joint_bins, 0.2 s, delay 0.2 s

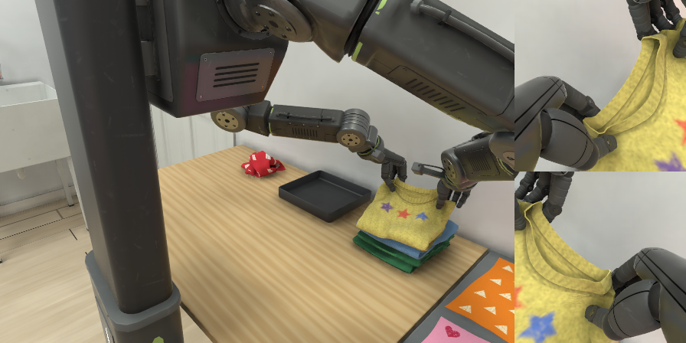R joints 50 50 -86 89 36 -22 43, 538 -196 889, 8 13 -99, 90 41 13, 1, tips 15 38 102, 15 54 106, 4 49 105, -11 45 103, -23 46 92. L joints 32 5 -61 78 -1 -56 53, 527 -78 890, 10 -11 -99, -96 24 -13, 0, tips 15 -36 102, 19 -51 106, 4 -49 105, -11 -42 102, -24 -45 92. Torso joints 871. Base. Camera -219 -546 1311, 52 74 -42, 81 -58 -1

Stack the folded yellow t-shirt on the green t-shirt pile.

139 118 114 112 157 127 109 0 128 128 128 128 128 128 128 128 128 128 128 128 128 128 128 134 123 129 111 141 131 119 0 128 128 128 128 128 128 128 128 128 128 128 128 128 128 128 128 128 128 128
